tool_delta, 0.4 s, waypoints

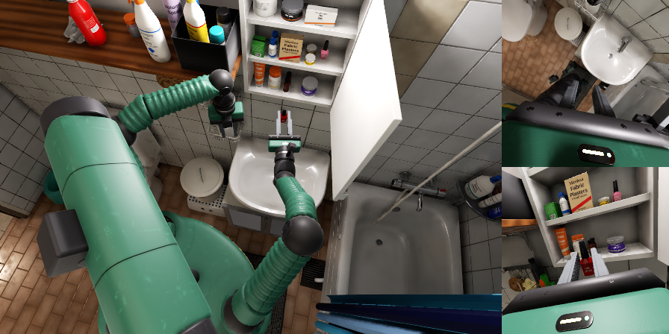R 103 873 621, 3 -5 100, 100 -1 -3, 25. L -97 881 551, 0 100 -1, 99 0 12, 32. Base. Camera 2321, -2 91 42, 100 2 0

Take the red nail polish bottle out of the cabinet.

R402435466522500501475 L510547525500501541500 B500500500
